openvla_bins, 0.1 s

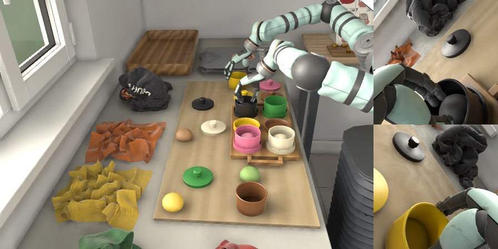R 213 -200 1487, 4 85 53, -99 10 -7, 76, tips 12 -5 105, 20 85 106, 5 82 106. L 213 -87 1258, 4 85 53, 99 2 -12, 22, tips 13 -23 104, 20 -56 105, 5 -58 105. Base. Camera 690, -5 -85 -53

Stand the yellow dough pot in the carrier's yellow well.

128 128 128 128 128 128 194 128 128 128 128 128 128 128 128 128 128 128 128 128 128 128 83 128 128 128 128 128 128 128 130 128 128 128 128
